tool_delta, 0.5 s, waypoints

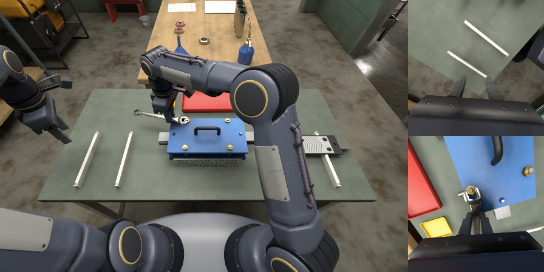R -123 514 441, 1 100 0, -22 0 -98, 19. L -407 436 314, 0 100 0, 50 0 -87, 45. Base. Head 0 55. Camera 1452, 0 82 57, 100 0 0

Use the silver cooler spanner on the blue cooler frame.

R492521456500500500482 L500500500 B500500500 E501497
